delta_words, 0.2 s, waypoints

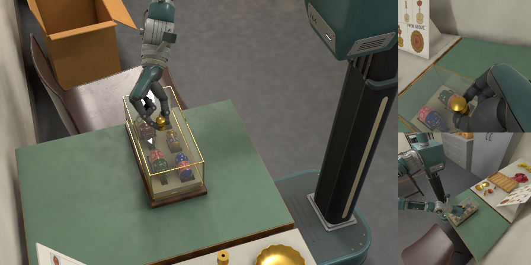R -96 945 893, 45 67 -59, -81 3 -58, 4, tips 15 34 124, 16 60 124, 6 45 63, -10 43 56, -22 42 51. Base. Camera 1079, 0 74 67, 100 0 0

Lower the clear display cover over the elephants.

R down 5 away 1 tipaway 0 close 4t503515495i503487495m500500500r500501499l500500500 B500500500
